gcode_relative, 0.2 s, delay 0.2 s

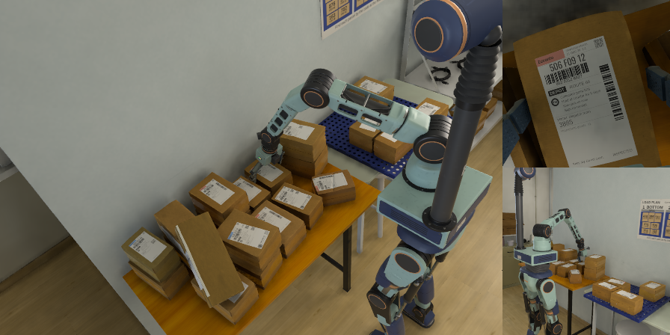R 660 140 822, 31 -1 -95, -4 -100 0, 138. Base. Camera -325 888 2027, 60 -41 -68, -68 -72 -16

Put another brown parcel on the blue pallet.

G91 G1 X0.0 Y0.0 Z0.0 A0.0 B0.0 C0.0 S119.9
